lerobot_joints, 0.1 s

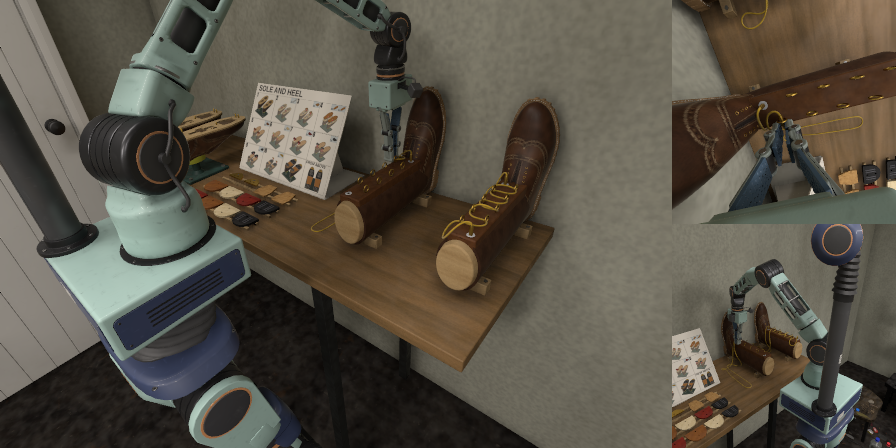R joints -13 42 -26 84 21 58 71, 596 -45 161, 1 0 -100, -100 0 -1, 6. Torso joints 438. Base. Camera -147 -558 534, 60 59 -54, 66 -75 -8
{"j1.pos": -12.7, "j2.pos": 42.3, "j3.pos": -26.3, "j4.pos": 84.4, "j5.pos": 20.7, "j6.pos": 57.6, "j7.pos": 71.1, "grip.pos": 5, "t1.pos": 437.9, "forward.pos": 0.0, "left.pos": 0.0, "turn_left.pos": 0.0}

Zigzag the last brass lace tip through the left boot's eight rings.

{"j1.pos": -12.7, "j2.pos": 42.3, "j3.pos": -26.3, "j4.pos": 84.4, "j5.pos": 20.7, "j6.pos": 57.6, "j7.pos": 71.1, "grip.pos": 0, "t1.pos": 437.9, "forward.pos": -0.1, "left.pos": 0.0, "turn_left.pos": 0.0}
